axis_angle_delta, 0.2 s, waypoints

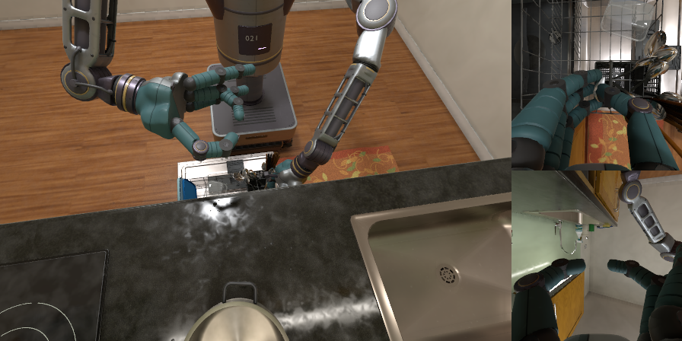R 824 -140 1023, 32 92 -22, -95 32 -6, 44, tips 0 -38 208, 37 164 206, 0 35 210, -37 164 207. L 813 -28 474, 9 -44 -89, -100 -2 -9, 0, tips 0 13 231, 37 -1 231, 0 -15 236, -37 2 229. Camera 1180 -171 1499, -44 9 -89, 15 99 3

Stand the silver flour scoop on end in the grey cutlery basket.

right position: 0.0 0.0 0.1; rotation: 0.05 0.75 -0.66 0.6; gripper: 4.5; thumb: 0.0 0.0 0.0; index: 0.0 -0.1 0.0; middle: 0.0 0.0 0.0; ring: 0.0 -0.1 0.1
left position: 0.0 0.0 0.0; rotation: 0.22 0.96 -0.19 0.9; gripper: 0.0; thumb: 0.0 -1.5 -0.7; index: 0.0 0.2 -0.2; middle: 0.0 2.7 -1.3; ring: 0.0 0.2 -0.1
